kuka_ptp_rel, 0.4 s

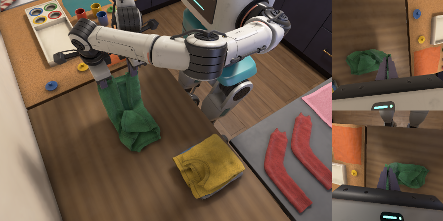R joints 118 -7 -112 78 120 -85 73, 420 35 183, 1 -21 -98, -4 98 -21, 7. L joints 110 18 -110 74 -61 73 53, 537 39 184, 1 -21 -98, 4 -98 21, 6. Torso joints 349. Base. Camera 557 578 808, -23 -46 -86, -89 46 -1

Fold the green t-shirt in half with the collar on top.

R: PTP_REL {A1 0.30, A2 2.41, A3 -0.52, A4 2.36, A5 -0.11, A6 0.48, A7 1.86}
R: GRIP(7.7)
L: PTP_REL {A1 -0.24, A2 -3.40, A3 -0.27, A4 -2.96, A5 1.26, A6 0.22, A7 -1.54}
L: GRIP(4.4)
SET_torso({t1 1.0})
SET_base({forward 0.0, left 0.0, turn_left 2.84})
